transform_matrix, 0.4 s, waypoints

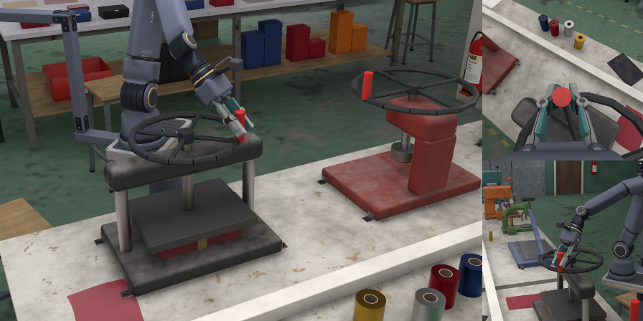R 262 341 353, 12 67 -73, 98 -18 0, 23. Camera 1454 717 934, -84 -27 -47, -31 95 1
matrix: 0.131 0.985 0.116 0.262 0.723 -0.175 0.669 0.341 0.679 -0.003 -0.734 0.353; gripper: 0.023

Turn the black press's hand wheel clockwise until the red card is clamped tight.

matrix: 0.196 0.959 0.202 0.349 0.672 -0.282 0.685 0.321 0.714 0.001 -0.700 0.354; gripper: 0.017
